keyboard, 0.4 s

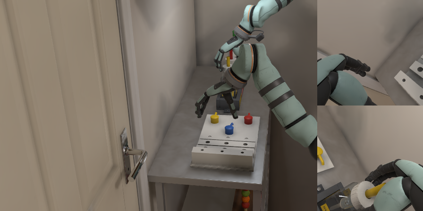R 208 674 1662, 1 100 1, -100 1 -9, 48, tips 12 9 105, 20 70 106, 6 69 105. L 120 638 1225, 0 100 -1, 95 0 -31, 81, tips 13 10 103, 18 -89 104, 3 -89 105. Base. Camera 828, -3 44 90, 100 7 0

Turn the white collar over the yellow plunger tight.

R> a1 q39 x1
